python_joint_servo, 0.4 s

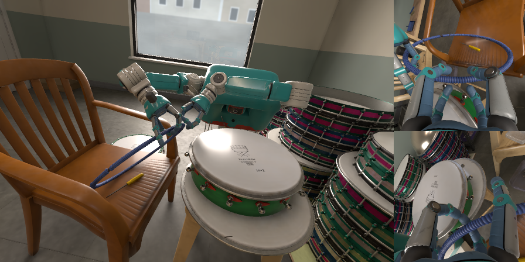R joints 100 78 -54 85 -53 63 -43, 658 -227 699, 26 75 -61, -21 -57 -79, 0, tips 0 -6 109, 76 0 122, 0 8 111, -76 0 122. L joints 134 14 -77 88 -119 65 -24, 507 -232 662, 53 -51 -68, -72 -69 -4, 43, tips 0 28 123, 28 0 123, 0 -28 124, -28 0 123. Torso joints 10. Camera 1123 -128 959, -88 -7 -46, -14 98 11
right.servo_j([1.752, 1.359, -0.935, 1.486, -0.918, 1.095, -0.748])
right.gripper.move(0.000)
right.move_thumb(0.000, -0.006, 0.109)
right.move_index(0.076, 0.000, 0.122)
right.move_middle(0.000, 0.008, 0.111)
right.move_ring(-0.076, 0.000, 0.122)
left.servo_j([2.341, 0.245, -1.342, 1.532, -2.085, 1.143, -0.418])
left.gripper.move(0.043)
left.move_thumb(0.000, 0.028, 0.123)
left.move_index(0.028, 0.000, 0.123)
left.move_middle(0.000, -0.028, 0.124)
left.move_ring(-0.028, 0.000, 0.123)
torso.move(0.010)

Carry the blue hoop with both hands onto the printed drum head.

right.servo_j([1.755, 1.361, -0.935, 1.486, -0.919, 1.100, -0.745])
right.move_thumb(0.000, 0.007, 0.100)
right.move_index(0.077, 0.000, 0.121)
right.move_middle(0.000, -0.013, 0.093)
left.servo_j([2.327, 0.218, -1.355, 1.487, -2.101, 1.118, -0.432])
left.move_middle(0.000, -0.028, 0.123)
left.move_ring(-0.029, 0.000, 0.123)
